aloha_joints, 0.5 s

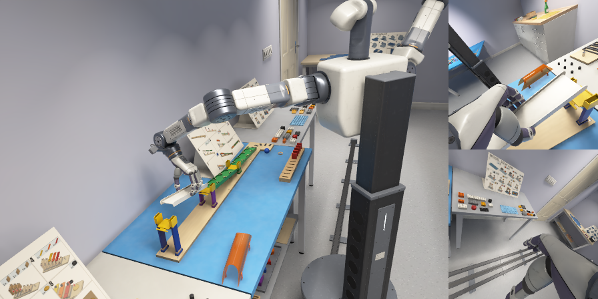R joints -7 146 -40 123 60 9 70, 409 -472 334, 0 0 -100, 100 0 0, 96, tips 15 -12 123, 21 106 124, 4 106 125, -13 107 122, -28 104 102. L joints 64 101 -99 71 -78 99 17, 123 707 185, -20 18 -96, 70 71 -1, 48, tips 16 -15 124, 21 -78 125, 4 -78 125, -12 -77 122, -27 -84 109. Torso joints 790. Base. Camera -959 860 842, 87 -26 -42, -33 -94 -9
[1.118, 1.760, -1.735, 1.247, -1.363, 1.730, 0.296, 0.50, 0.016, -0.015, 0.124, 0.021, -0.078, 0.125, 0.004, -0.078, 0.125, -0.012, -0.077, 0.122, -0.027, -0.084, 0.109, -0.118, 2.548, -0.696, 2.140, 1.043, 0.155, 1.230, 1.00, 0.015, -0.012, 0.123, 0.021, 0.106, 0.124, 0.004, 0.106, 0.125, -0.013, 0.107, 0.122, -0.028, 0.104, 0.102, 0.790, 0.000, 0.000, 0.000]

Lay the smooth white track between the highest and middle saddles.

[1.097, 1.729, -1.770, 1.209, -1.346, 1.681, 0.278, 0.35, 0.016, -0.046, 0.117, 0.021, -0.061, 0.122, 0.004, -0.068, 0.123, -0.012, -0.072, 0.121, -0.027, -0.084, 0.109, -0.117, 2.547, -0.696, 2.140, 1.043, 0.155, 1.230, 1.00, 0.015, -0.012, 0.123, 0.021, 0.106, 0.124, 0.004, 0.106, 0.125, -0.013, 0.107, 0.122, -0.028, 0.104, 0.102, 0.790, 0.000, 0.000, 0.000]
